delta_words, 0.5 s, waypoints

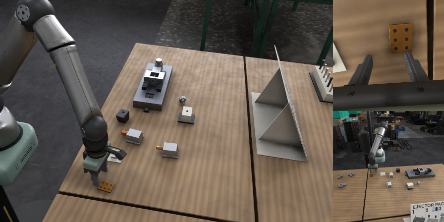R -183 840 649, 0 100 -1, -27 -1 -96, 54. Base. Camera 1713, 3 64 77, 100 -5 0

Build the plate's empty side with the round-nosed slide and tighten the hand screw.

R left 2 up 41 near 18 tipaway 1 B500500500
